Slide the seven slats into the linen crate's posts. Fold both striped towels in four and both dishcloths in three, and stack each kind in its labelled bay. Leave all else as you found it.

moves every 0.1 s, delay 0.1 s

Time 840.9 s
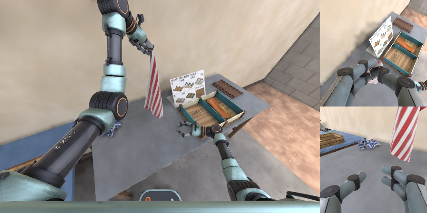C548 R533668347410531529531500595027t500478645i512521647m488522647e579629253 L486556395536578551585495447000t500504644i512499646m488500646e457568311 E500548

L499499501500505507500
hold
L499499499500500500500
hold
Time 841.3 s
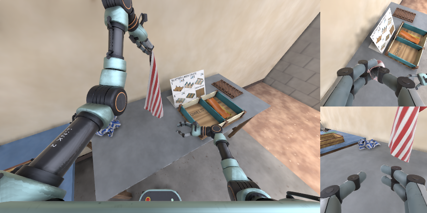C548 R533668347410531529531500595027t500478645i512521647m488522647e579629253 L485556396532581548580503441000t500504644i512499646m488500646e457564312 E500548

hold
L500499498
L500499499500502503500
L500499501499505507500
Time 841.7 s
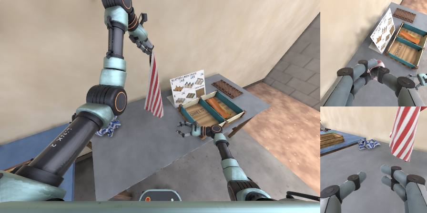C548 R533668347410531529531500595027t500478645i512521647m488522647e579629253 L485556397532581548581503441000t500504644i512499646m488500646e457563312 E500548

L499498502499508510500
L499498502499509511500
L500499500499509510500
L500499499499509509500
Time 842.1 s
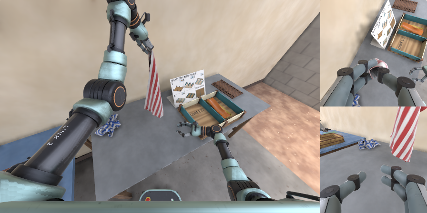C548 R533668347410531529531500595027t500478645i512521647m488522647e579629253 L485556398526586544574512433000t500504644i512499646m488500646e458557312 E500548

L500499498498510508500
L500498496497511508500
L499498494496511507500
L499498492496511507500
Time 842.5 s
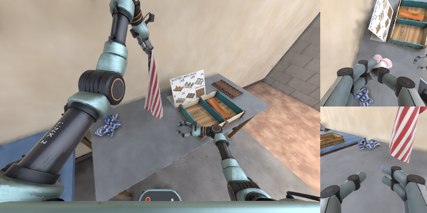C548 R533668347410531529531500595027t500478645i512521647m488522647e579629253 L485556397521590538561518423000t500504644i512499647m488500646e459550312 E500548

L499499490496511507500
L500499488496512507500
L500499488496511506500
L500498489496509506500
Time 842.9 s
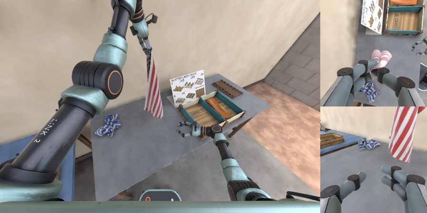C548 R533668347410531529531500595027t500478645i512521647m488522647e579629253 L485556394518594529546518413000t500504644i512499647m488500646e459543312 E500548

L500499491497507504500
L500499492498505503500
L500500494499503502500
hold
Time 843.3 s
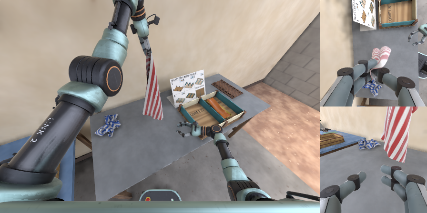C548 R533668347410531529531500595027t500478645i512521647m488522647e579629253 L485555391515596523536517408000t500504644i512499647m488500646e460540311 E500548

hold
hold
L499499498
hold
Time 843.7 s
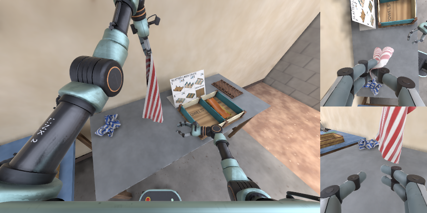C548 R533668347410531529531500595027t500478645i512521647m488522647e579629253 L485556390514596522534517408000t500504644i512499647m488500646e460541311 E500548

hold
hold
hold
hold
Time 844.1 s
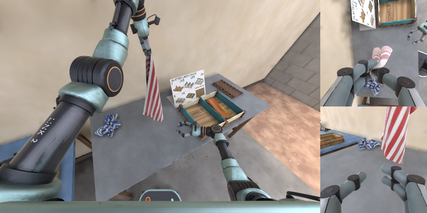C548 R533668347410531529531500595027t500478645i512521647m488522647e579629253 L485555390514596522534517408000t500504644i512499647m488500646e460541311 E500548

hold
hold
hold
hold
